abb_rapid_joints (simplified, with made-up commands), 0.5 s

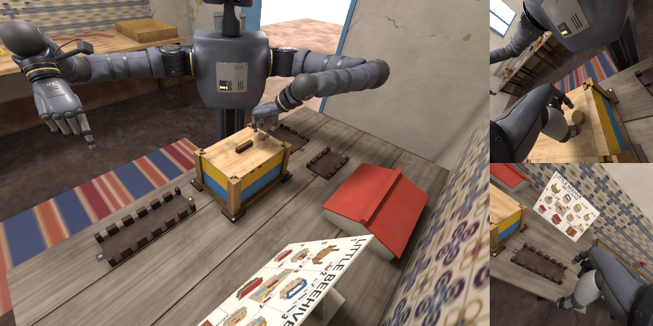R joints 87 72 -57 94 99 -84 -11, 519 -380 297, -1 0 -100, 82 57 0, 54, tips 15 0 125, 15 94 125, 6 43 74, -10 40 66, -22 39 60. L joints 99 51 -92 120 130 -67 -65, 355 94 187, 5 -9 -99, 59 80 -5, 20, tips 15 -23 124, 16 -71 125, 6 -44 68, -10 -40 60, -22 -40 54. Torso joints 631. Base. Camera 1006 -42 635, -73 9 -67, 9 100 4
T_ROB_R: MoveAbsJ [87.2,72.1,-57.1,94.0,99.2,-84.3,-11.2], v10, fine, tool0;
T_ROB_R: g_MoveTo 53.7;
T_ROB_R: Set_thumb [15.2,-0.3,124.6];
T_ROB_R: Set_index [15.1,93.8,125.5];
T_ROB_R: Set_middle [6.1,43.2,73.9];
T_ROB_R: Set_ring [-10.0,40.0,65.9];
T_ROB_R: Set_little [-21.6,39.0,59.7];
T_ROB_L: MoveAbsJ [99.3,51.1,-92.0,120.1,130.2,-67.4,-65.3], v10, fine, tool0;
T_ROB_L: g_MoveTo 20.1;
T_ROB_L: Set_thumb [15.2,-22.7,124.0];
T_ROB_L: Set_index [15.9,-71.2,125.1];
T_ROB_L: Set_middle [6.5,-44.4,67.7];
T_ROB_L: Set_ring [-9.6,-40.3,59.9];
T_ROB_L: Set_little [-21.6,-39.9,54.0];
Set_torso [630.9];
Set_base [0.0,0.0,0.0];

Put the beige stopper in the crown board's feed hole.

T_ROB_R: g_MoveTo 53.5;
T_ROB_R: Set_thumb [15.3,-0.5,124.6];
T_ROB_R: Set_index [15.1,94.3,125.4];
T_ROB_R: Set_middle [6.1,43.3,73.6];
T_ROB_R: Set_ring [-10.0,40.5,65.4];
T_ROB_R: Set_little [-20.8,38.9,58.9];
T_ROB_L: MoveAbsJ [99.6,50.9,-91.7,119.9,130.6,-67.7,-64.9], v10, fine, tool0;
T_ROB_L: g_MoveTo 13.5;
T_ROB_L: Set_thumb [15.1,-29.0,124.0];
T_ROB_L: Set_index [15.1,-64.8,125.1];
T_ROB_L: Set_middle [6.5,-43.8,74.2];
T_ROB_L: Set_ring [-9.7,-40.4,66.0];
T_ROB_L: Set_little [-20.9,-38.6,59.7];
Set_base [-0.1,0.0,0.0];
